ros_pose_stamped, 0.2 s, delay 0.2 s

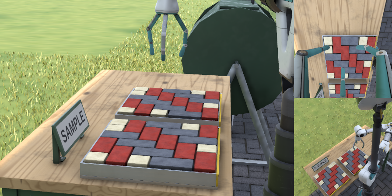R 380 -333 187, 0 1 -100, -76 65 0, 104, tips 0 -59 199, 51 29 200, -51 29 200. Base. Camera 502 1377 518, -3 -96 -28, -100 3 2
pose: {position: {x: 0.3803, y: -0.3332, z: 0.1866}, orientation: {x: -0.418, y: 0.909, z: 0.004, w: 0.003}}
gripper: {position: 0.1045}
thumb: {thumb_x: 0.0000, thumb_y: -0.0588, thumb_z: 0.1994}
index: {index_x: 0.0506, index_y: 0.0294, index_z: 0.1996}
middle: {middle_x: -0.0509, middle_y: 0.0290, middle_z: 0.1997}
base: {forward: 0.0000, left: 0.0000, turn_left: 0.000}

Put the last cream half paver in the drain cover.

finished: true
